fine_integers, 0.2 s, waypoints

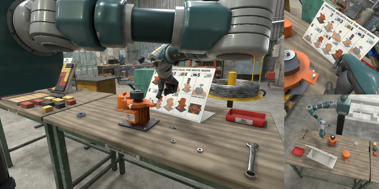R 509 -177 998, 0 18 -98, 100 0 0, 25, tips 17 19 106, 16 75 108, 7 43 74, -10 40 66, -21 39 59. Base. Camera -140 -499 1190, 81 54 -23, 55 -83 -4
50940,-17652,99819,-21253,-21306,-1973,2531,1678,1869,10591,1629,7470,10752,663,4329,7439,-957,4020,6570,-2124,3928,5931,0,0,0

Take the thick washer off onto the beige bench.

50258,-13155,103153,-21224,-21483,-1763,2542,1687,1871,10587,1609,7472,10744,664,4330,7450,-957,4022,6575,-2115,3939,5921,1,-2,-3
